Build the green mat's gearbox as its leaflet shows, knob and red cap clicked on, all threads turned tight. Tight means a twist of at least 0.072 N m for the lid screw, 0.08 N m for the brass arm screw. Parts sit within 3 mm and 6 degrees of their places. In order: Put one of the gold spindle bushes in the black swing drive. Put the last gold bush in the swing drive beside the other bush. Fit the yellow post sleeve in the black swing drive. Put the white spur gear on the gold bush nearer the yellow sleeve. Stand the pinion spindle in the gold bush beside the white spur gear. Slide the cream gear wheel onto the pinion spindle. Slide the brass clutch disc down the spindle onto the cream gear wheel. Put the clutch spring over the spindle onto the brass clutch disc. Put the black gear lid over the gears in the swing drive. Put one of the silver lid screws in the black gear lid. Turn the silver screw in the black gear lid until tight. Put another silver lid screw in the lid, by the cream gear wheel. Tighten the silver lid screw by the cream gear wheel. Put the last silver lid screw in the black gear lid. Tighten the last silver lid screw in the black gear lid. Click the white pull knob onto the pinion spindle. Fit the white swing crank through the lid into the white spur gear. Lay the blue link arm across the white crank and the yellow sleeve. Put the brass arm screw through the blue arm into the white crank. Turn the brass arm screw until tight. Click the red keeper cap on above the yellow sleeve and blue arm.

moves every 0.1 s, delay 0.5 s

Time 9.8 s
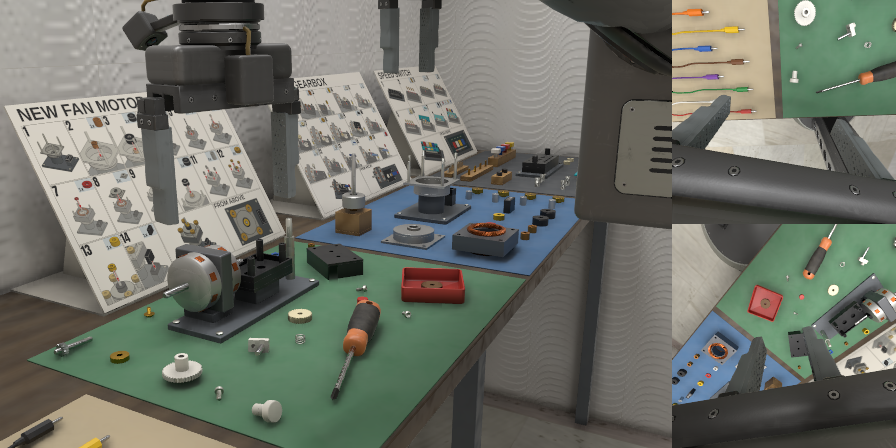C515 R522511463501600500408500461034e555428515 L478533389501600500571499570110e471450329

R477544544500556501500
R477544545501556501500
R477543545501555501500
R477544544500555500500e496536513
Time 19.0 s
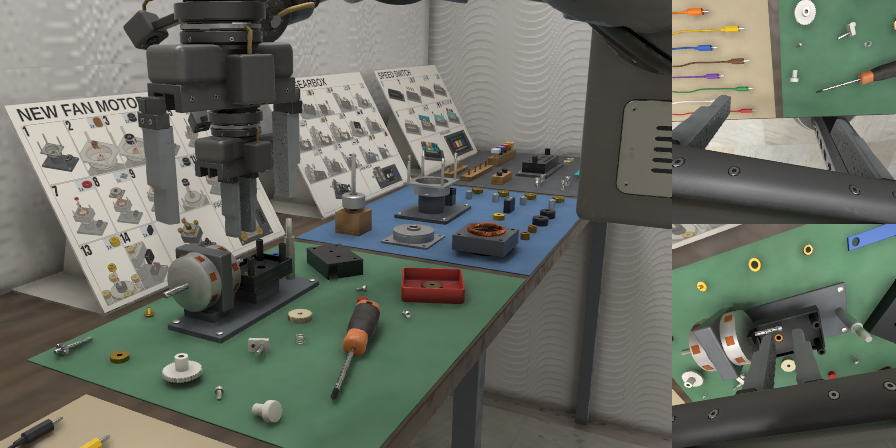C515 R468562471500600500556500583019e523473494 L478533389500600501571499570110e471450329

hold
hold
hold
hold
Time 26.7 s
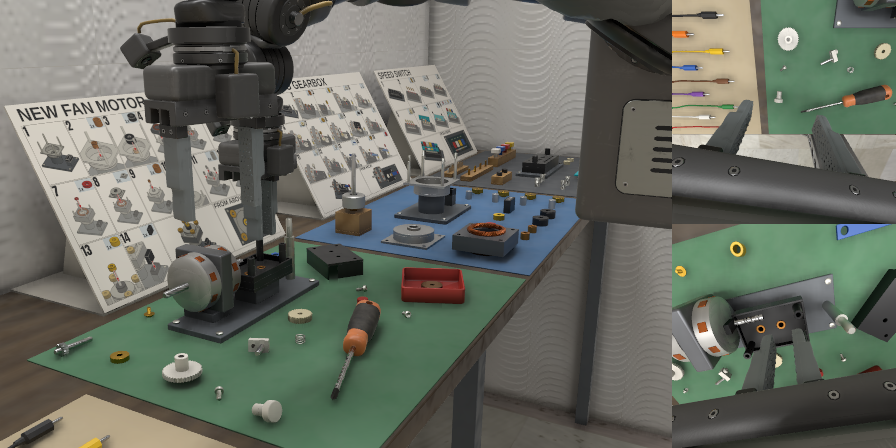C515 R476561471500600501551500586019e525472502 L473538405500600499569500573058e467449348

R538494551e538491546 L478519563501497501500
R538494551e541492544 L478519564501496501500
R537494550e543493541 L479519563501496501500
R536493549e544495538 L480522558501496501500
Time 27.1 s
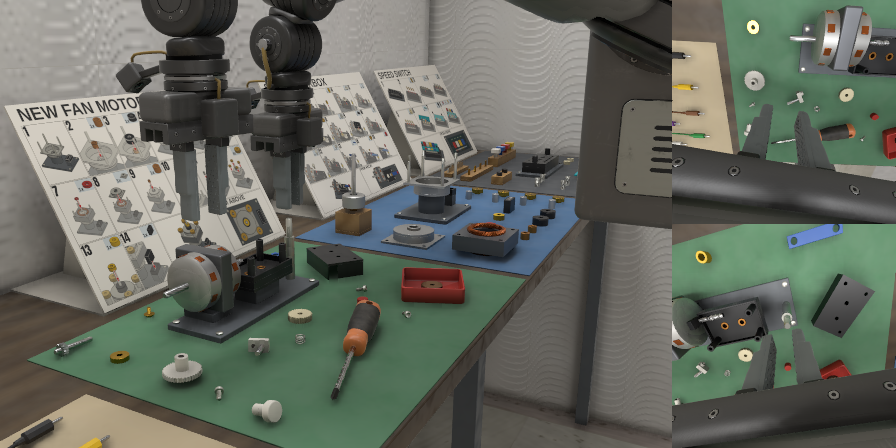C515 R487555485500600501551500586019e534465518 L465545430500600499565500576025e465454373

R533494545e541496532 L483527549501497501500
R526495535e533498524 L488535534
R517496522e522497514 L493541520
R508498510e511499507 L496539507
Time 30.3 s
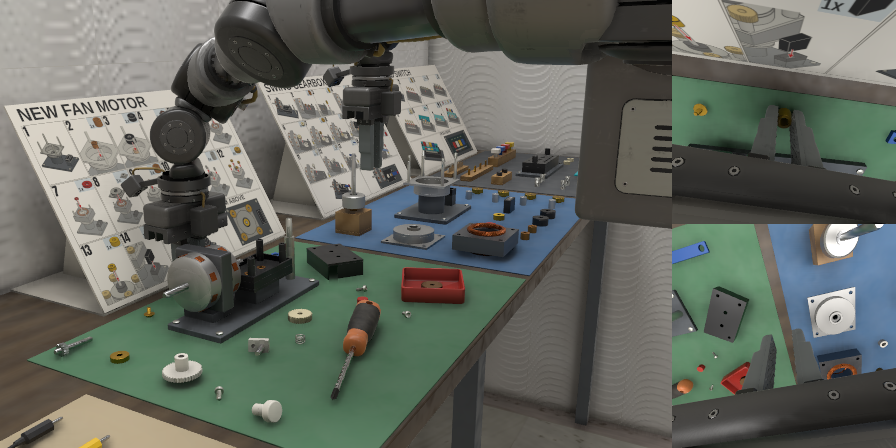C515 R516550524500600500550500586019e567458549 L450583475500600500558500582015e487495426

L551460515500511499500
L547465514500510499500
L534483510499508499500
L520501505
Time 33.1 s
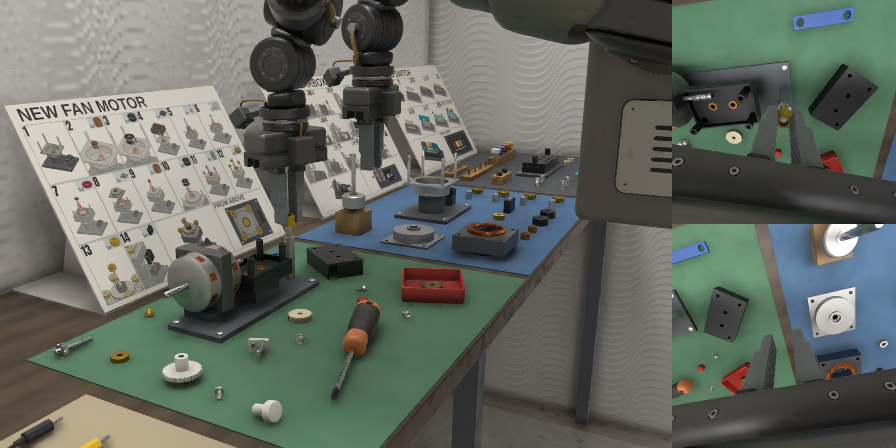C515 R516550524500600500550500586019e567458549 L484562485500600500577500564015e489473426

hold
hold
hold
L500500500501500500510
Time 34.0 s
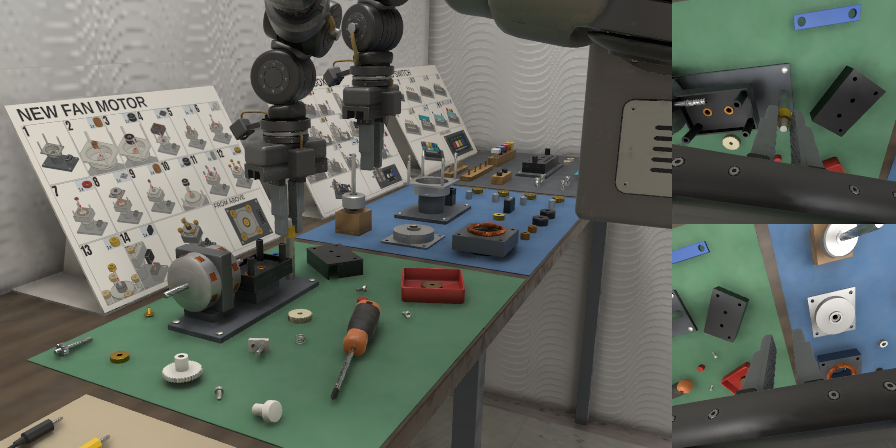C515 R516550524500600500550500586019e567458549 L484566485500600500577500564015e489476427

hold
L500500499
hold
hold
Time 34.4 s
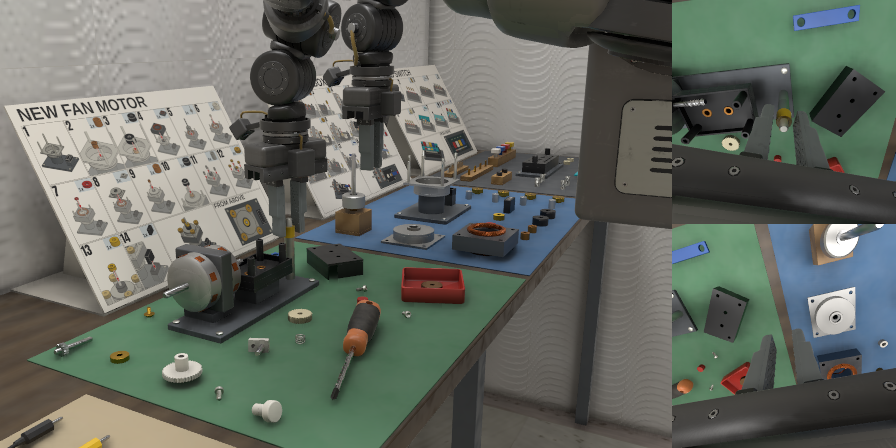C515 R516550524500600500550500586019e567458549 L484566485500600500577499564023e488476426

hold
L500495500
L500488500
L500476500
L500467499
L500462497500501500500e503471495
L498464493499502500500
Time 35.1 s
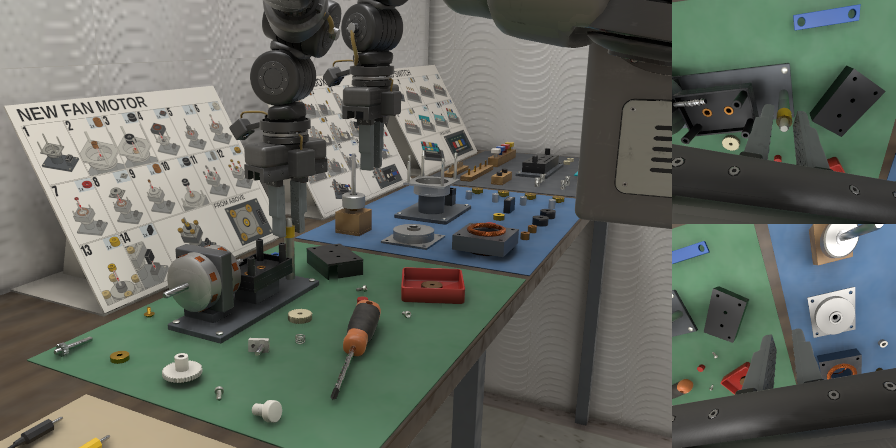C515 R516550524500600500550500586019e567458549 L484566485500600500577499564023e488476426

L495472485499505500500
R500500500 L492482475500508500500
L488495463500512500500
L484505453500514500500
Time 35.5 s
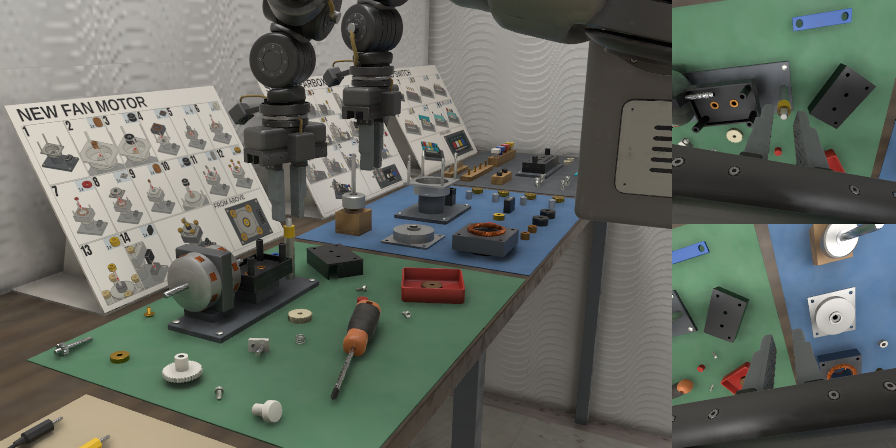C515 R516550524500600500550500586019e567458549 L484558485500600501577499564023e488471425

L482513445500516500500
L482517442500518500500e469500449
L482519441500518500500e473501449
L482519440499518500500e476502449
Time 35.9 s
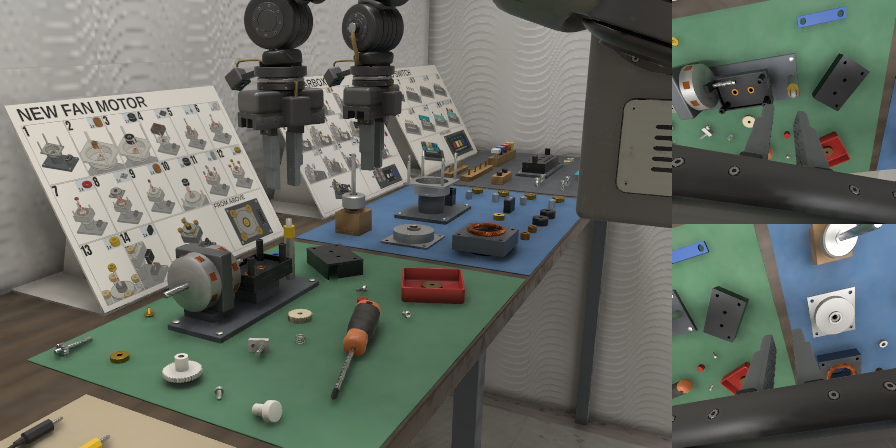C515 R516550524500600500550500586019e567458549 L483547480500600500580500560023e486462420

L482518441499518499500e479504449
L481518441500519499500e482505449
L481519441500518500500e485506448
L481519441500518500500e488506449
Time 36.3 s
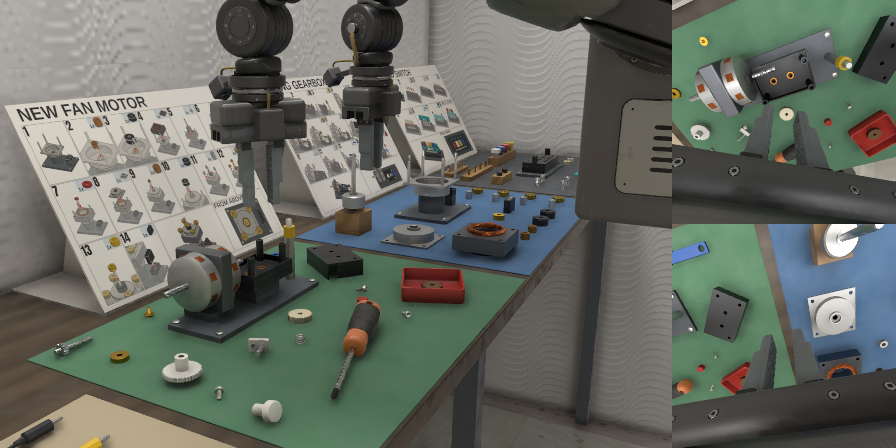C515 R516550524500600500550500586019e567458549 L476551461499600501591500543023e474461403

L482519442499518500500
L483519446500517500500
L488522461500512500500
L494523479500506500500
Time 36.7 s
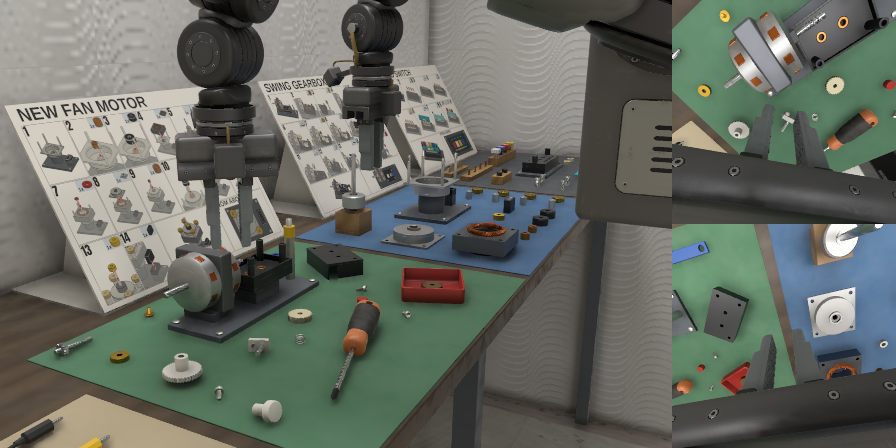C515 R516550524500600500550500586019e567458549 L469558439500600500598500519023e465462384

L498517493
hold
hold
hold
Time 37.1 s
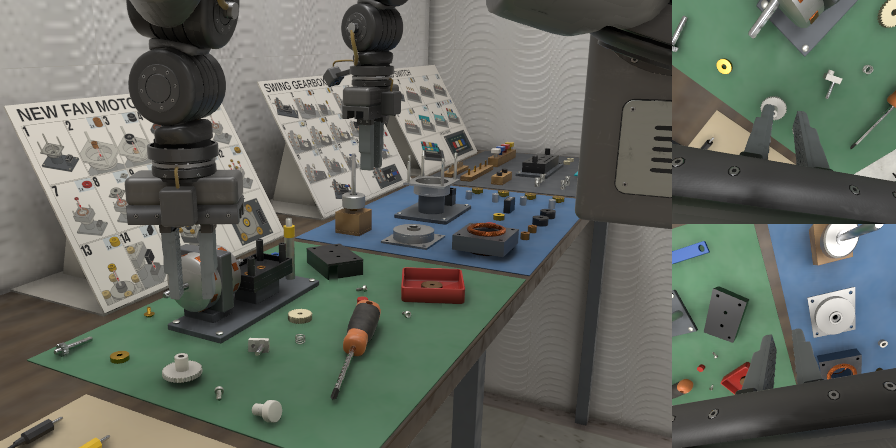C515 R516550524500600500550500586019e567458549 L462565418500600500600500496023e461465364

hold
L500500500
L500502501
L500512502
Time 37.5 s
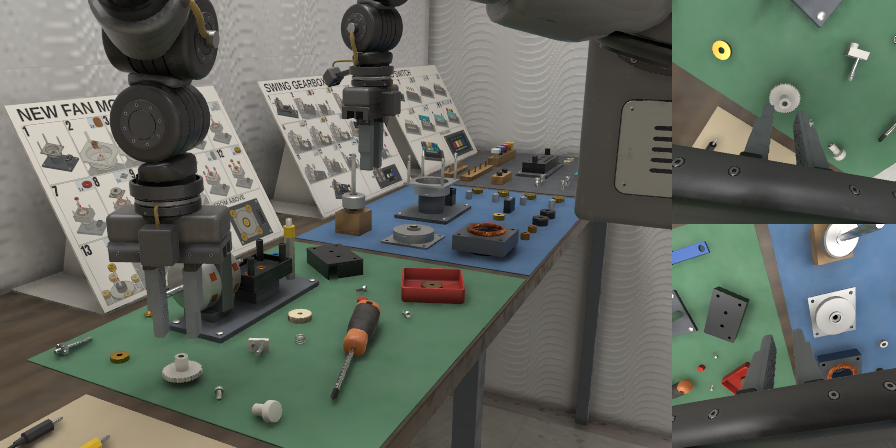C515 R516550524500600500550500586019e567458549 L460572412500600500600500491023e460470360

L500522502
L500525501
L500520500
L500511500
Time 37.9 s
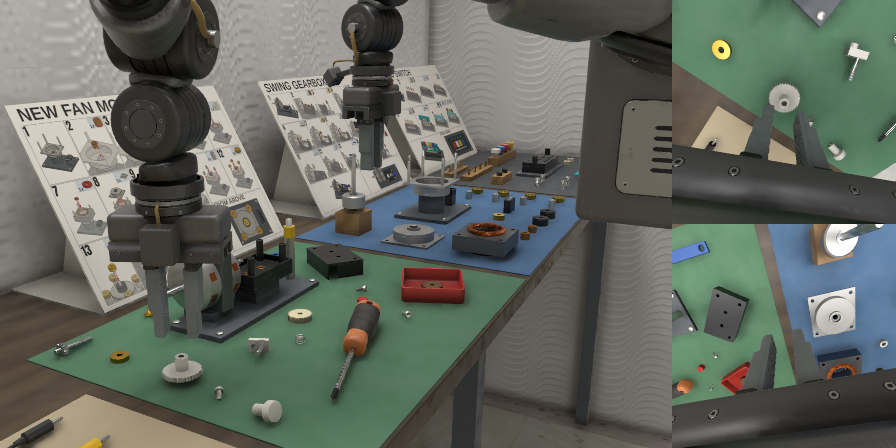C515 R516550524500600500550500586019e567458549 L460572412500600500600500491023e460470360

L500504500
hold
hold
L500500500500500500477
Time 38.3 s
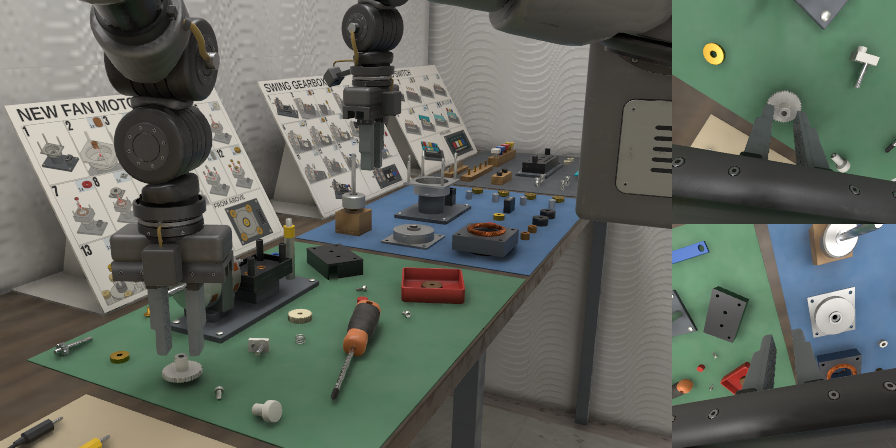C515 R516550524500600500550500586019e567458549 L460578413500600500600500491023e459474362

hold
hold
hold
hold
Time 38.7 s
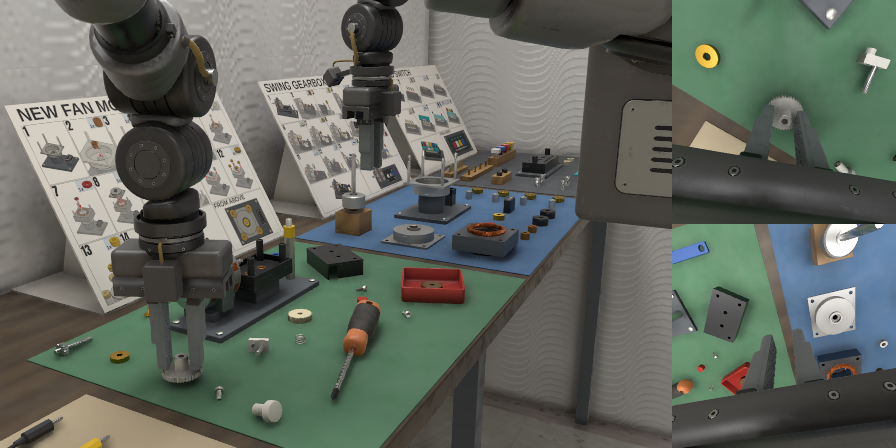C515 R516550524500600500550500586019e567458549 L460581413500600500600500491023e459476362

hold
hold
hold
L500494500e501492501
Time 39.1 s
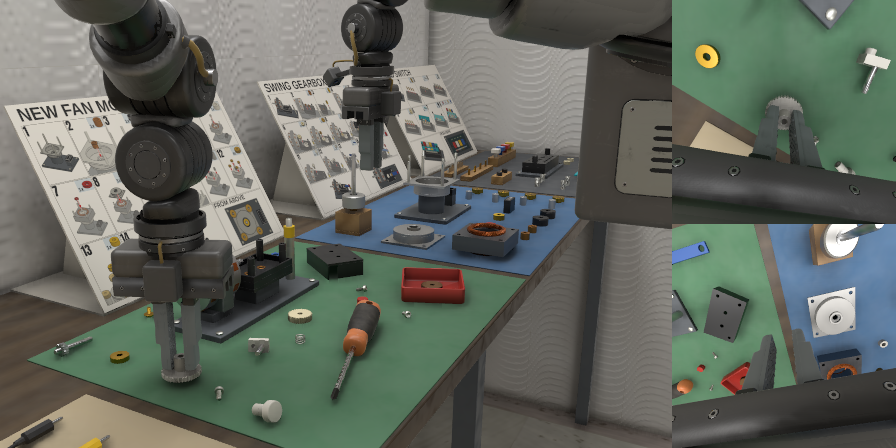C515 R516550524500600500550500586019e567458549 L460581413500600500600500491013e459476362

L500486500
L500473500
L501463500
L501455500
L500452500
L500452500e510466494
L500454502
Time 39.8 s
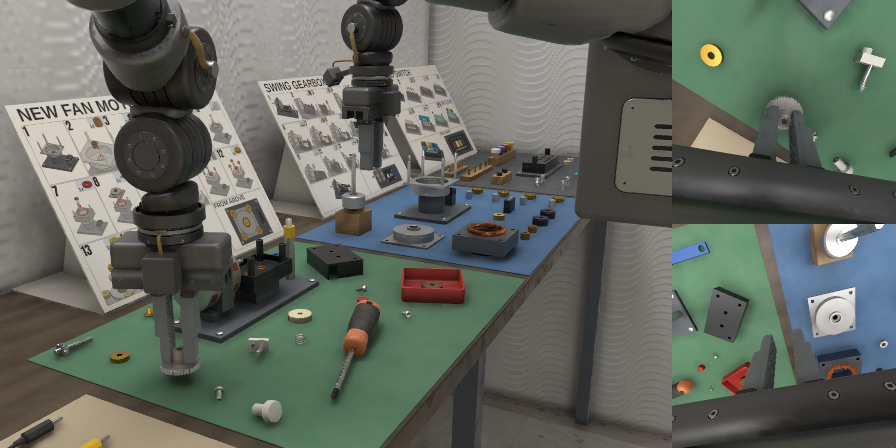C515 R516550524500600500550500586019e567458549 L460578413500600500600500491013e459474363

L503461509499501500500
L505470518499503500500
L508483532500504500500
L511495544500506500500
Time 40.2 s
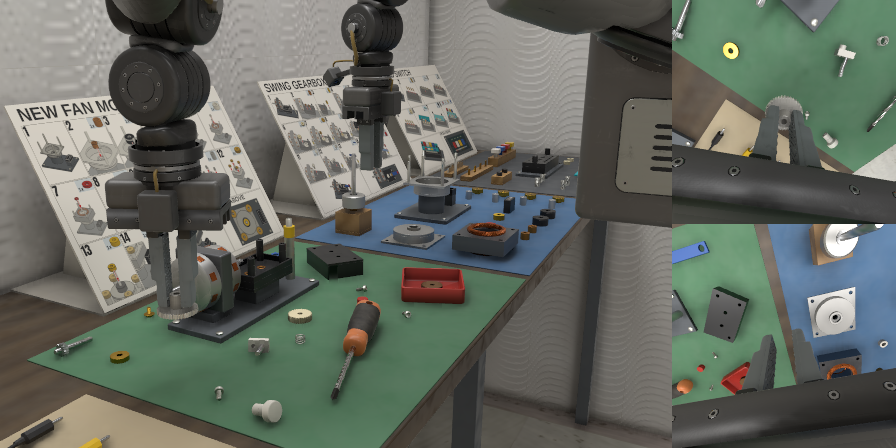C515 R516550524500600500550500586019e567458549 L460561413500600501600500491013e461464359

L514507555500507500500e505504554
L516513562500508500500e508508562
L517516565500508500500e511512564
L518516566501509500500e515514564
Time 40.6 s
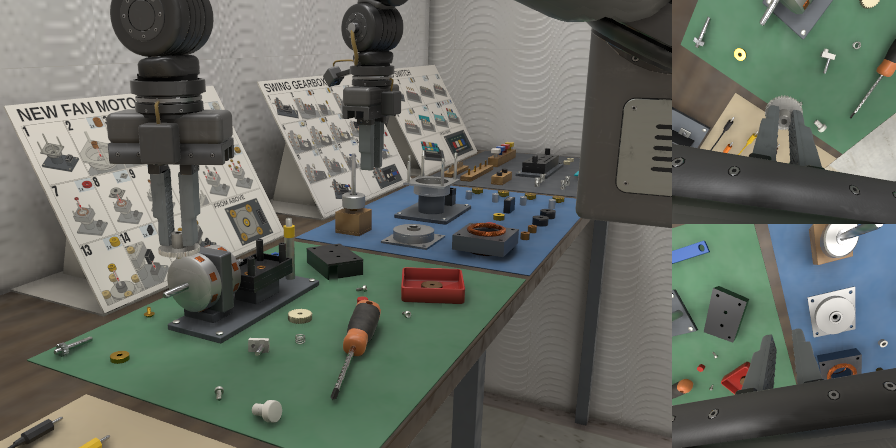C515 R516550524500600500550500586019e567458549 L461547417499600500599501489013e464454360

L518517565501509500500
L517518562501508500500
L514522553501507500500
L510527540500505501500
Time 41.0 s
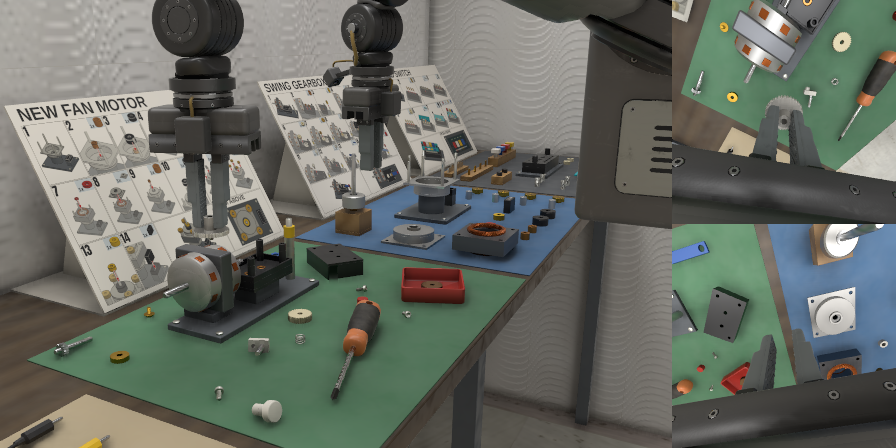C515 R516550524500600500550500586019e567458549 L466550438500600499598500480013e467454379

L505530521500503501500
L502528508
L500519500
L499508499501500500500
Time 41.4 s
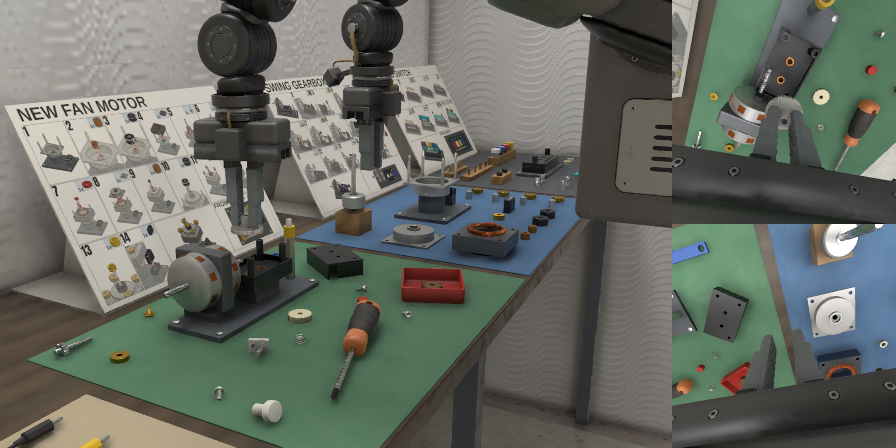C515 R516550524500600500550500586019e567458549 L473556462501600500595499469013e474460402

hold
hold
hold
L500501499
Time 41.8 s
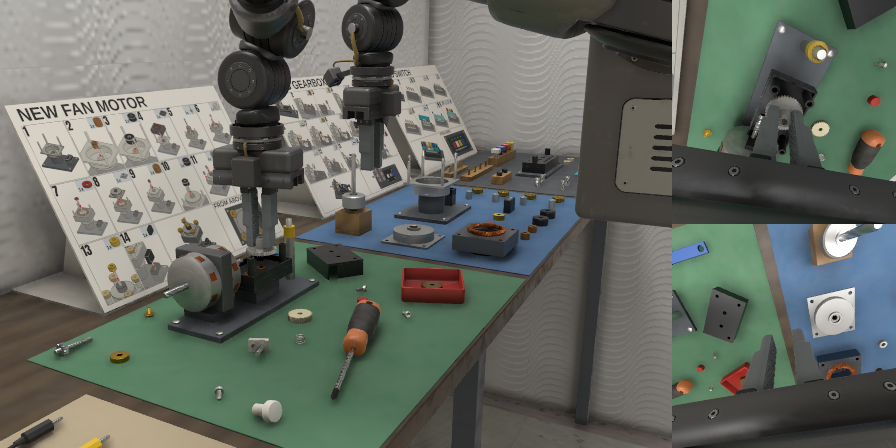C515 R516550524500600500550500586019e567458549 L476567470500600499594500466013e478469414

L500503499
L501504499
hold
L500501500500499500500
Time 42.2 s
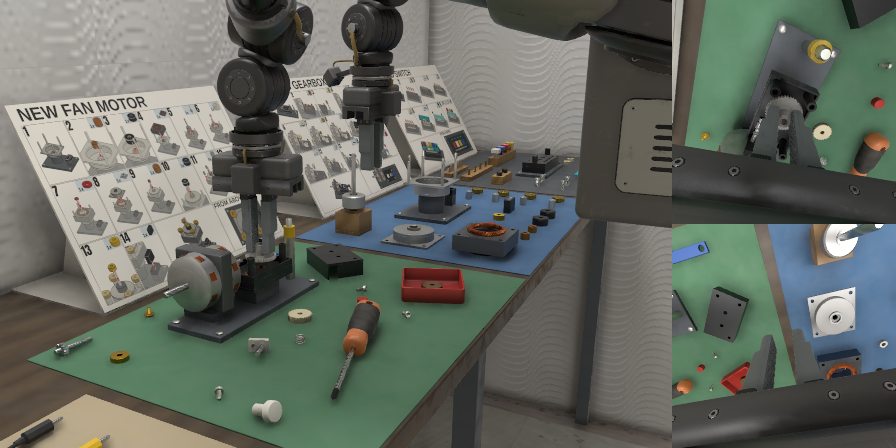C515 R516550524500600500550500586019e567458549 L476568470500600500594500465013e478471414

L500501500500498500500
hold
L500501500500501500500
L500501500500501500500
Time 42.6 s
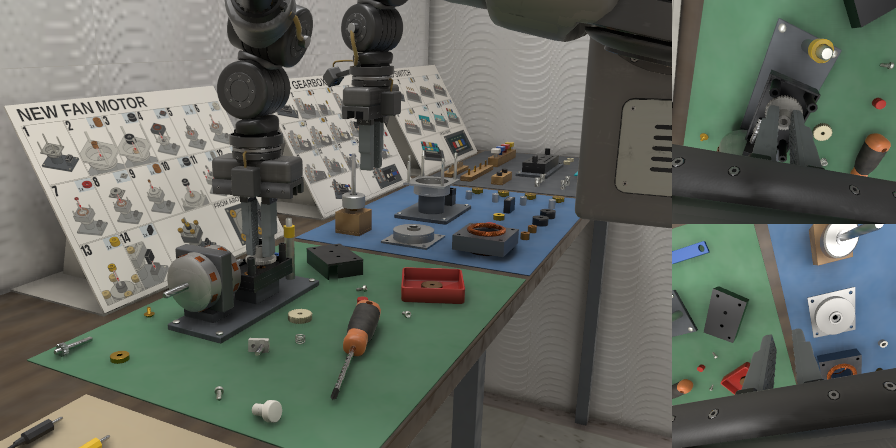C515 R516550524500600500550500586019e567458549 L476569469500600500594500466013e478471414

L500501500500499500500
hold
L500501500500501500500
L500502500
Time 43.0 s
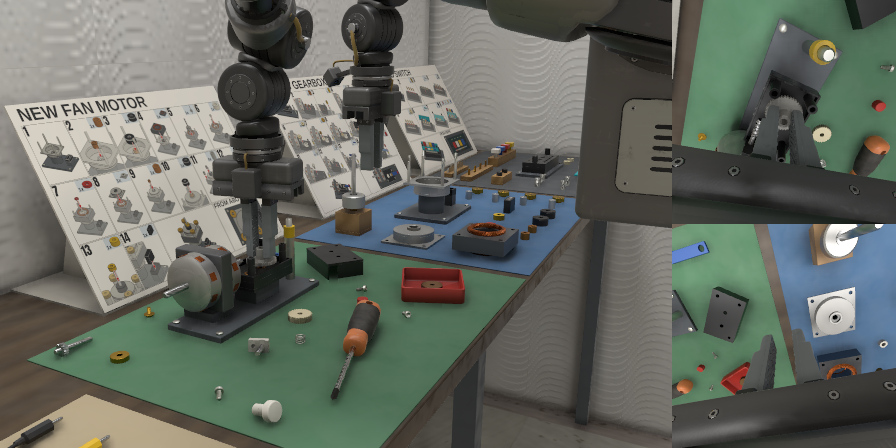C515 R516550524500600500550500586019e567458549 L476569470500600500594500467013e478472414

L500503500500502500500e502498502
L500503500
L500502499
L501502499
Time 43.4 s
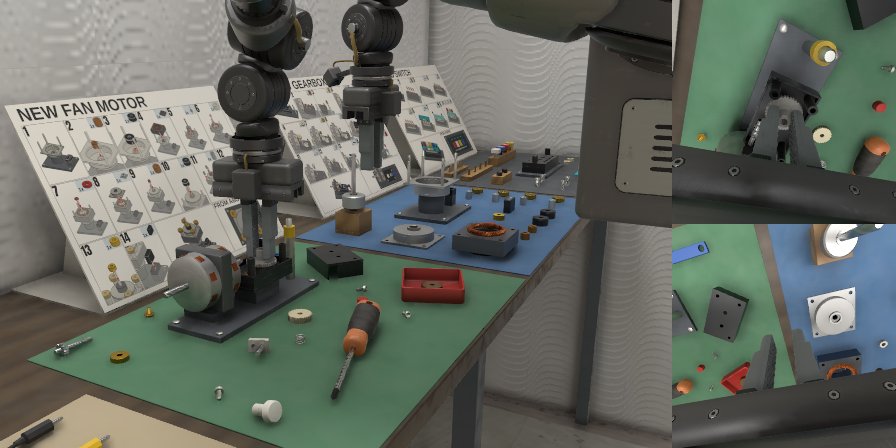C515 R516550524500600500550500586019e567458549 L476570470500600500595500467013e478472414

hold
hold
hold
L500500500500500500510
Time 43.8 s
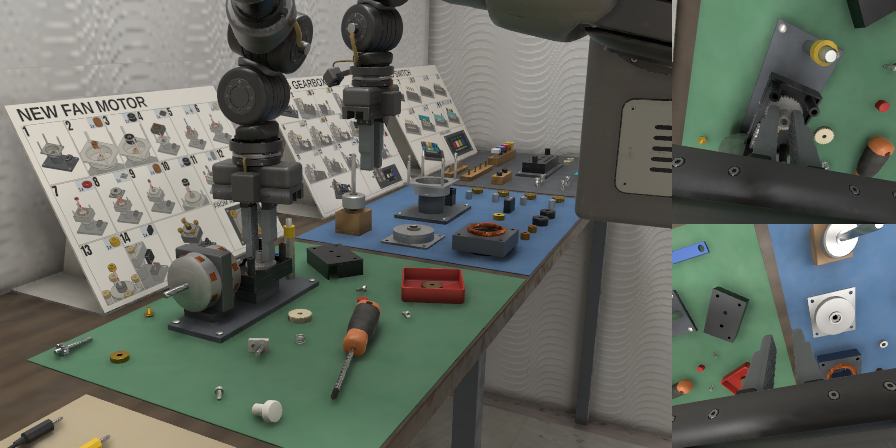C515 R516550524500600500550500586019e567458549 L475571470500600500594500465013e478472415

L500500500500500500508
hold
hold
hold
hold
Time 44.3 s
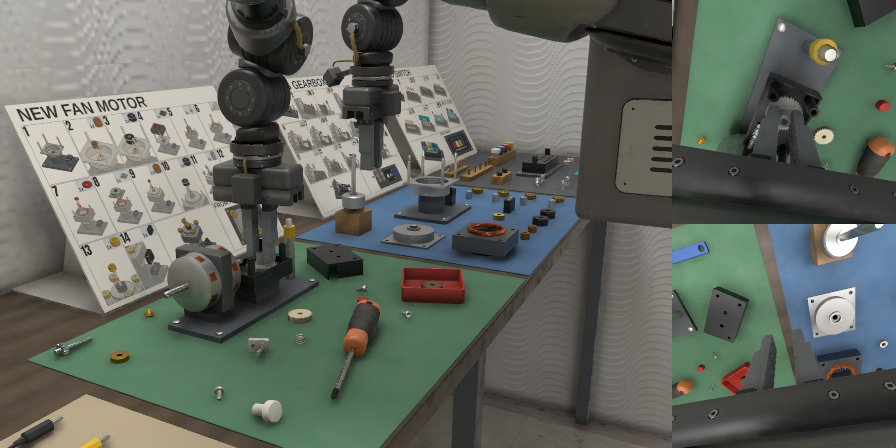C515 R516550524500600500550500586019e567458549 L476571469500600500594500465013e478472414

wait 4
L500494500
L500487500
L500474500
L500465499
L497460498
L493463494500500500496
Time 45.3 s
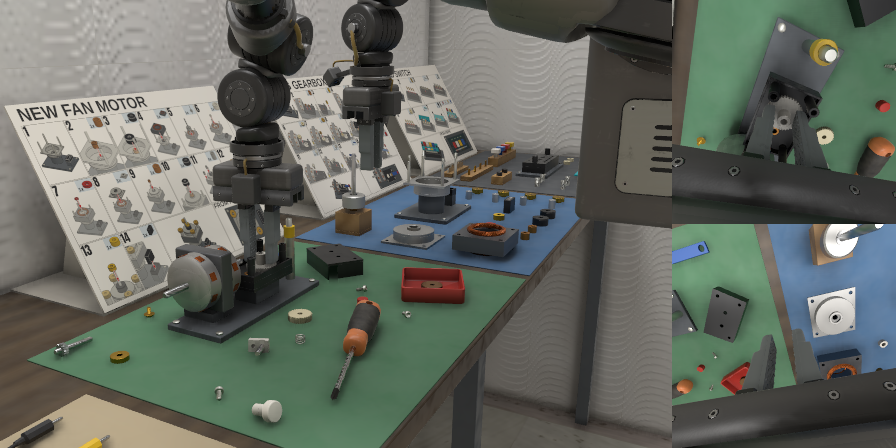C515 R516550524500600500550500586019e567458549 L476571469500600500594500465021e478472415

L484473487500501500500
L474484480500502500500
L462498471500503500500e487495476
L455509465500504500500e485500474
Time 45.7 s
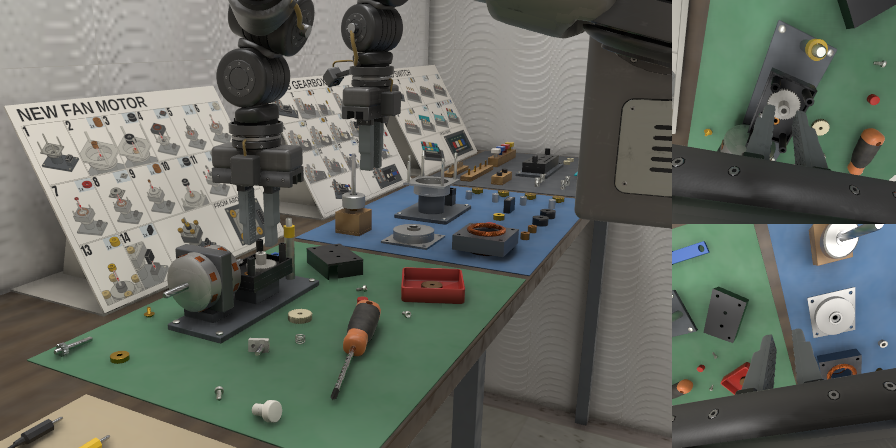C515 R516550524500600500550500586019e567458549 L476563470500600500594500465021e478467413

L451515461500504500500
L449516460500504500500e481514472
L448517459500504500500e481519472
L448518459500504500500e482524474
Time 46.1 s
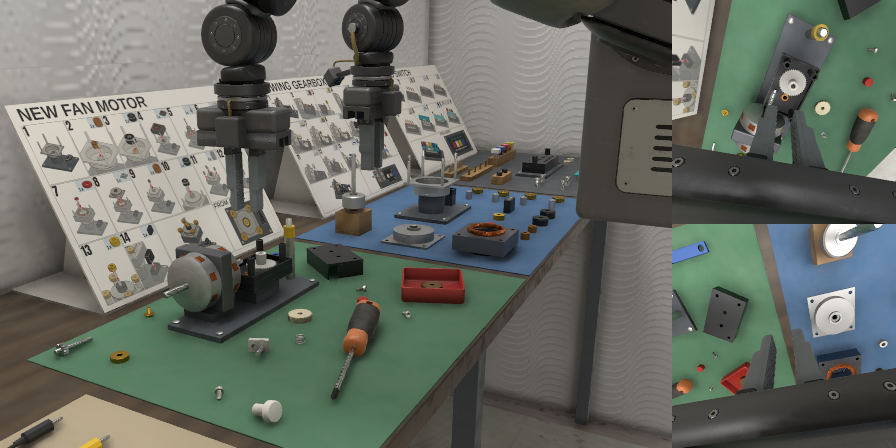C515 R516550524500600500550500586019e567458549 L470552466500600500593500464017e477460407

L448518460500504500500e484528476
L450518461500504501500e487527482
L459523468500504501500e491526489
L470528476e494527495
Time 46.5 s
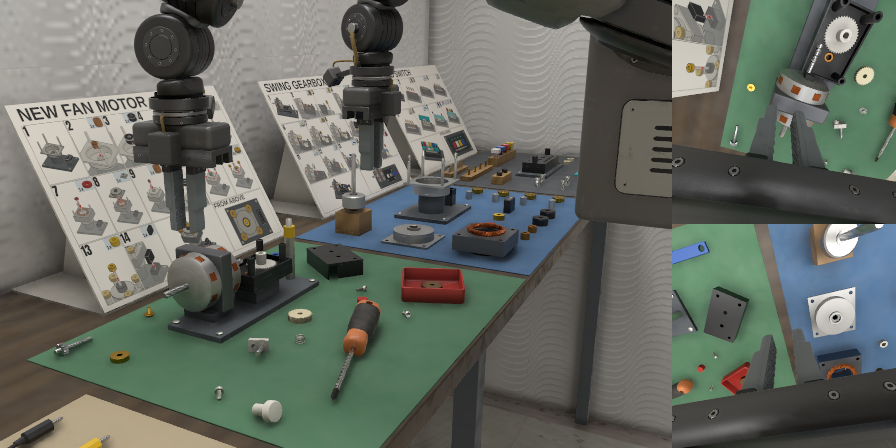C515 R516550524500600500550500586019e567458549 L452556452500600500591500459017e471461397

L485530488e496529499
L494528495e498525501
L499518499e500515502
Le500507500
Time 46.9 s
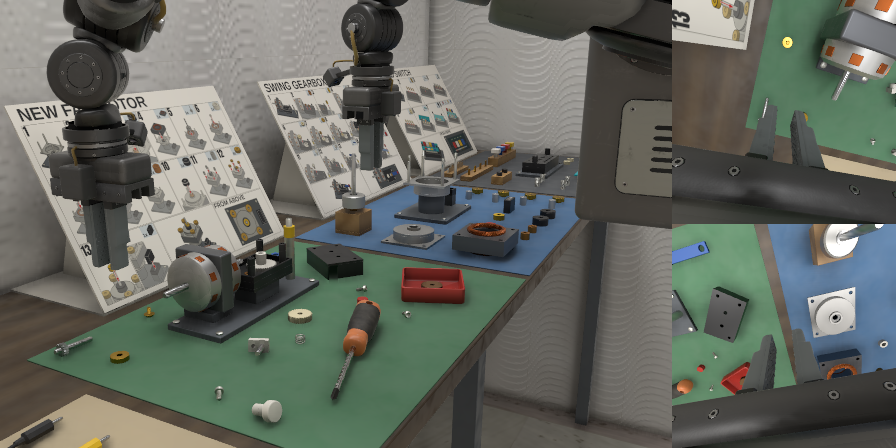C515 R516550524500600500550500586019e567458549 L433563437501600500589500455017e464471388

hold
L501499500500500500500
hold
hold
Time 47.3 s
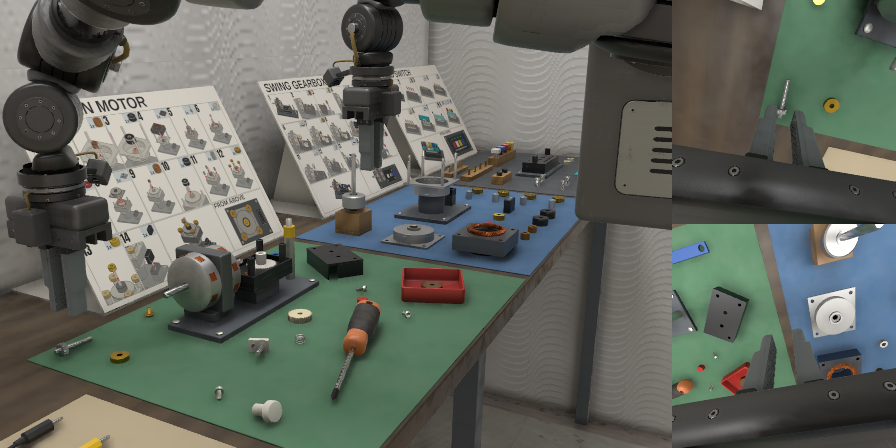C515 R516550524500600500550500586019e567458549 L425574431500600500588500453017e463481387

L501512501
L501522502500501500500
L501526502
L500520501
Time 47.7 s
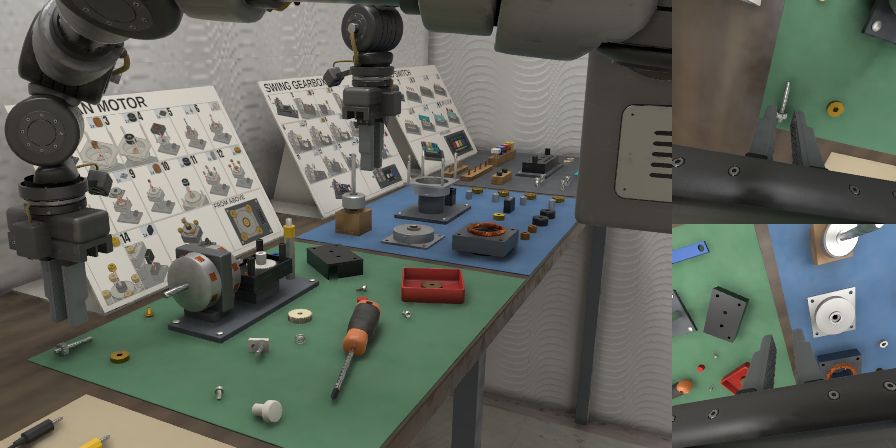C515 R516550524500600500550500586019e567459549 L425576431500600500588500453017e462483387

L500511500
hold
hold
hold
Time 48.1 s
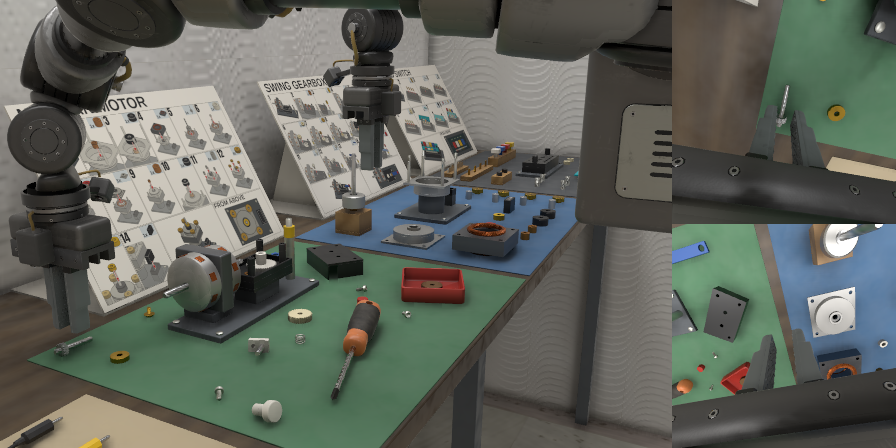C515 R516550524500600500550500586019e567459549 L425579431500600500588500452017e463486388

L500500500500500500483
hold
hold
L500500500
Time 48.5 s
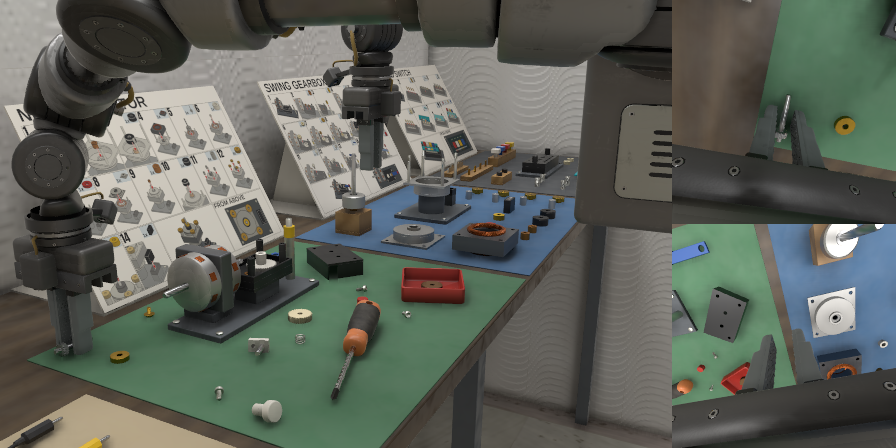C515 R516550524500600500550500586019e567459549 L425585432500600500588500452017e463489389

hold
hold
hold
hold
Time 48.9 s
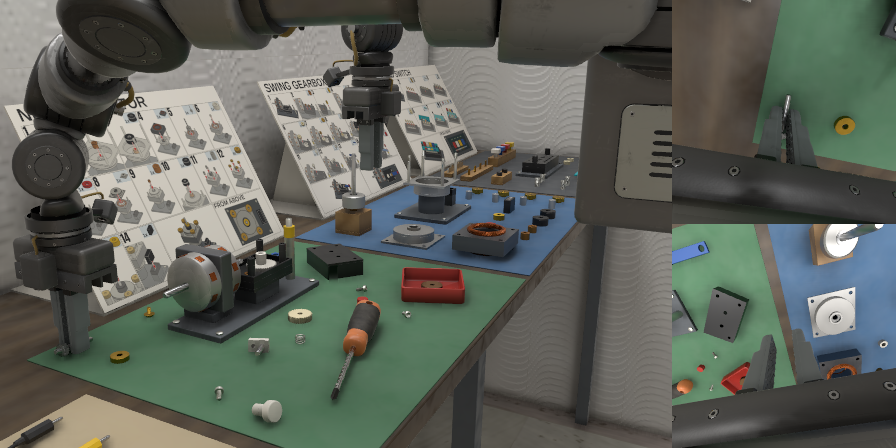C515 R516550524500600500550500586019e567459549 L425585432500600500588500452005e463489389

R497498493497499502496 L500492500
R493495483494499505500 L500484500
R486490466488498510500 L501471501
R480486452483497514500e509506509 L505463502501500499500
R476483441479496517500 L513460507505500498500
R474481436478495519500 L524463513509501497500
R473481434477495520500 L538471520514502496500
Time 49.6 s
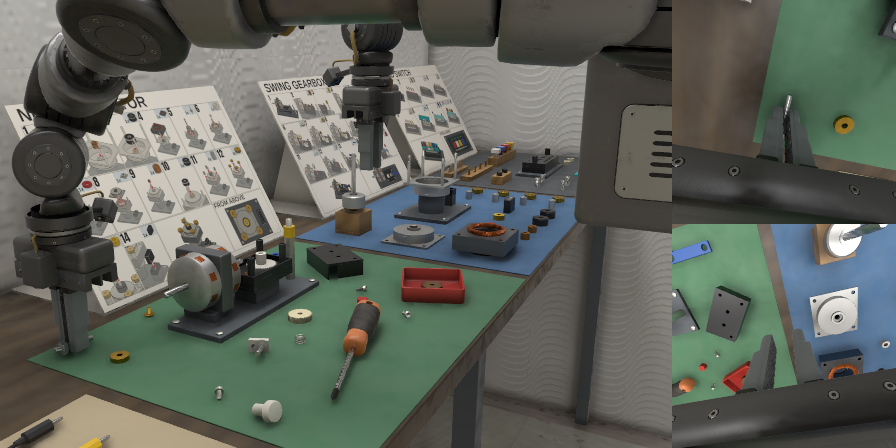C515 R515550522499600498550502587017e567459550 L425583432500600500588500452005e463489389

R472479435477496520500 L548473527518502495500
R474479438478497519500e498527506 L555476530521502493500e494498454
R476480443480497519500e495526503 L558475531522502493500e495504457
R482484455484497515500 L559475532523502493500e496509461
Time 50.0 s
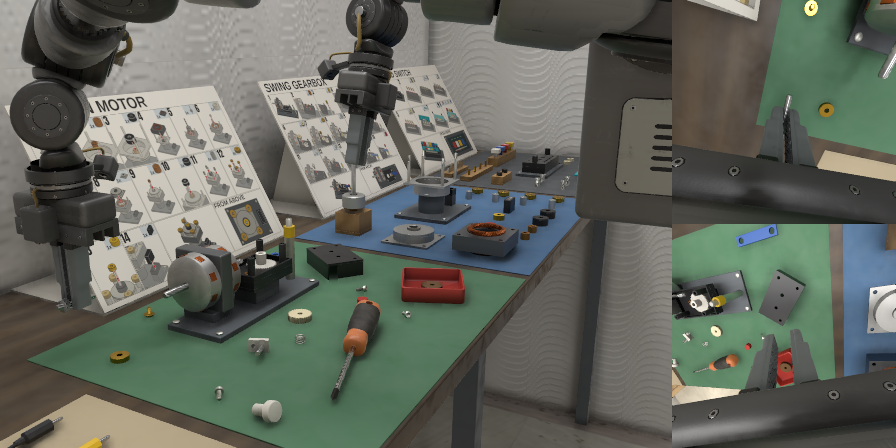C515 R508545505481596477544529585015e570461552 L428570433501600504588501452005e462480385

R488489470489498510500 L559474532523502493500e497513467
R494494484494499506500 L559475532523502493500e498517474
L559475531523502494500e499519480
L556476530522502494500
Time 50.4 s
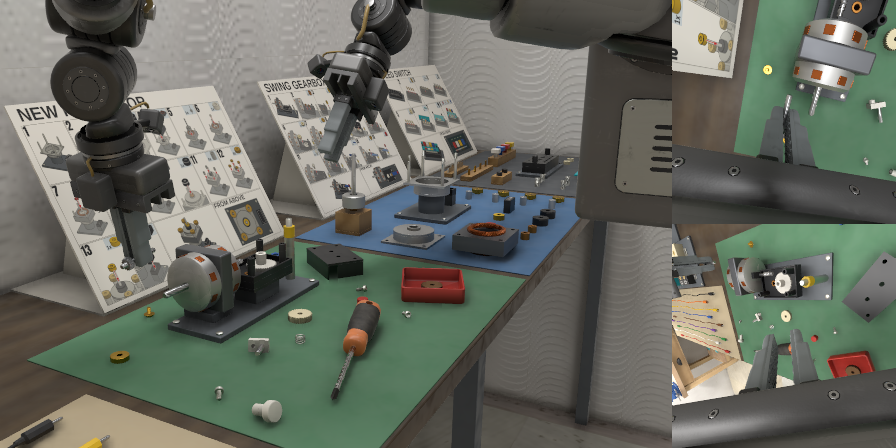C515 R497537481461578452528560575015e571470555 L446560443508596526587507450005e459476370

L552476528521502495500
L541482522516501495500
L528488514511501497500
L514494507506501498500
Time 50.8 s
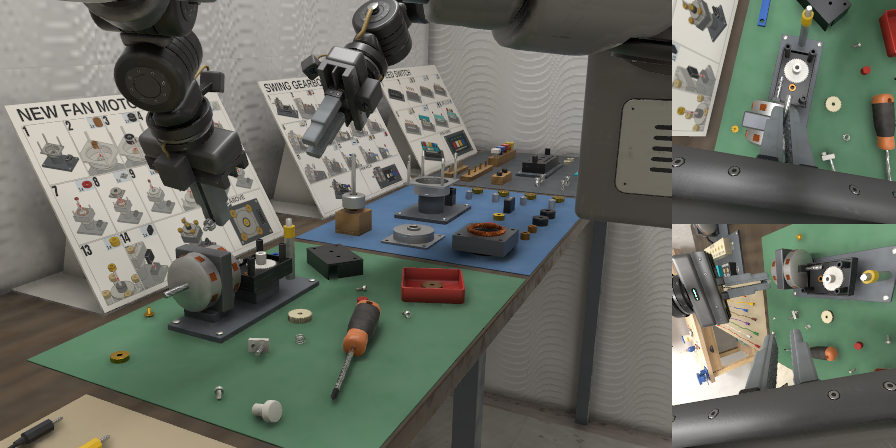C515 R493534471453566442518572567015e568477555 L468551454516584552586514451005e458480358

hold
hold
hold
R497504496500501500500
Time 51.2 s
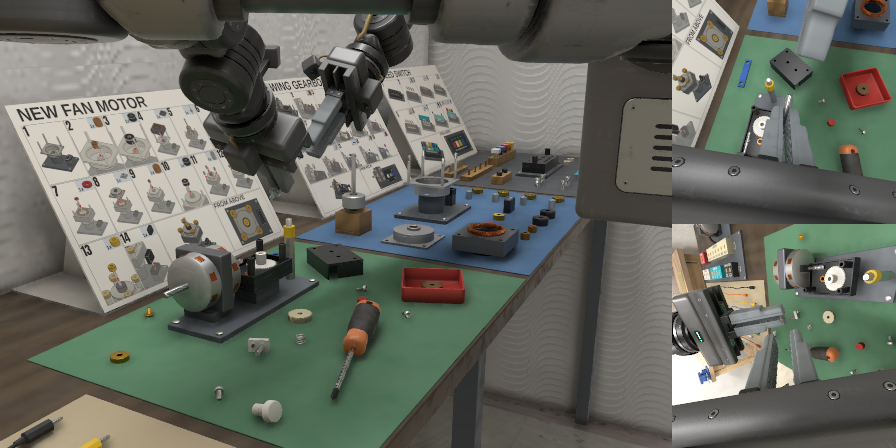C515 R493534471453566441518572567015e569477556 L485543463521569569586520454005e458487355

R494508492500501501500
R492512488500501501500 L500500500
R491512489500501501500 L500500500
R493509491
R496506494
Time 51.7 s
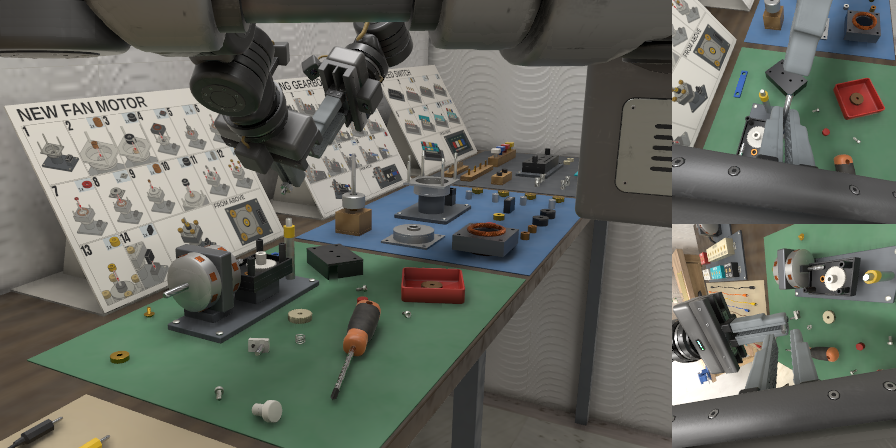C515 R493534471453566441518572567015e569477556 L488542464523566572586521454005e458489354

hold
hold
hold
R500500500500500500485
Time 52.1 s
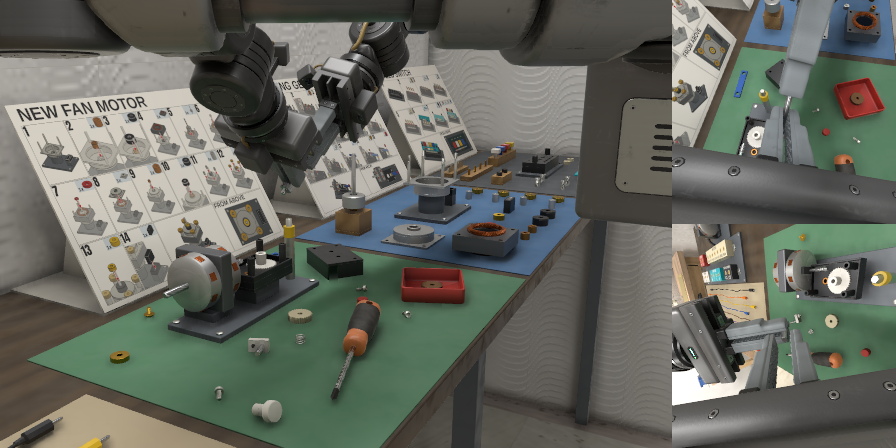C515 R490537467452565442518572567015e565480554 L488542464523566572586521454005e458489354

hold
hold
hold
hold
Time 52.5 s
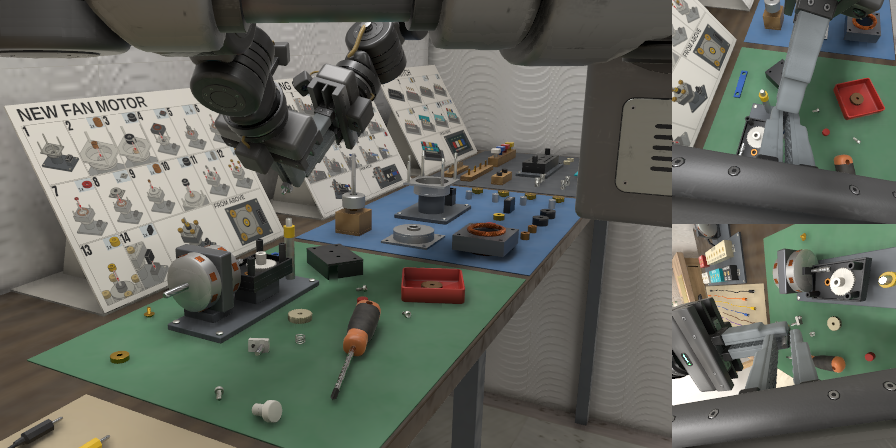C515 R489539466451565442518572566015e563481553 L488542464523566572586521454005e458489354

hold
L500500500500499500511
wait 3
L498496494
L494489485498500500500
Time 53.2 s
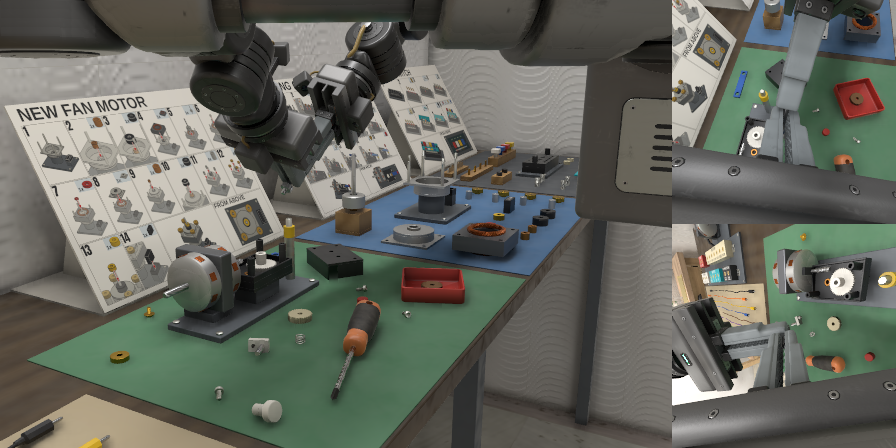C515 R489539466451565442518572567005e563481553 L488542464523566572586521454005e458489354

R500501501502500498500 L484489471492497500514
R499502504507500495500 L472498459483494499500e504468485
R492510503514499490500 L461509450474490498500
R482524499522499484500 L454515446469487498500
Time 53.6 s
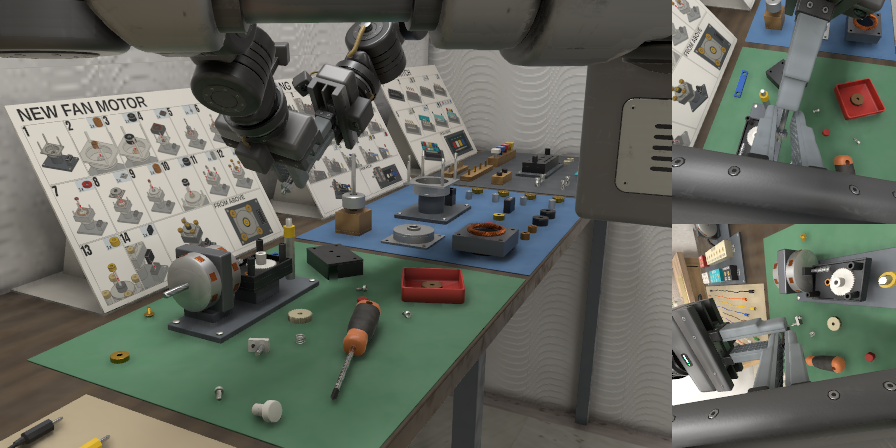C515 R489539466451565442518572566005e563481553 L488542464522566572587521454016e458489354

R474535494527498479500 L451517445468484500500
R471539493530498477500e432472413 L450518443468483502500e503471515
R472536493530498478500e438480404 L451516443468483503500
R475532495528498479500e447491399 L454514445469484504500e504474526
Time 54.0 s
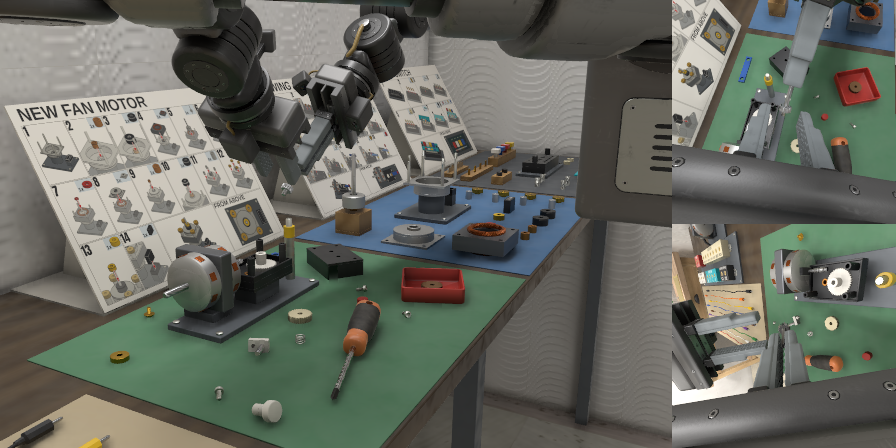C515 R489539466453568444520570569005e562479552 L482539455520572566588516455030e458483348

R481526496523499483500 L462511454474486505500e505476527
R486518497516499488500 L472507466480490505500e505479523
R492510498510499493500 L482504480488493504500e504486516
L492501491
